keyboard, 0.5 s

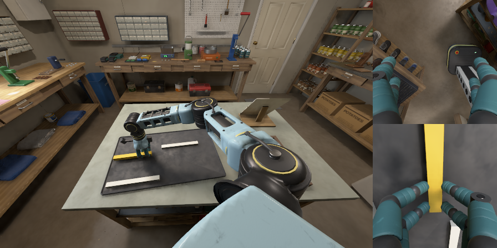R -221 572 398, 0 100 0, -15 0 99, 16, tips 19 -16 130, 19 17 130, -19 17 130, -19 -15 130. L -528 309 -155, 0 100 0, 68 0 73, 112, tips 19 66 131, 19 -66 131, -19 -66 131, -19 66 131. Base. Head -47 42. Camera 612, 0 67 74, 100 0 0

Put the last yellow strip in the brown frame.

R> d1 r27 x15
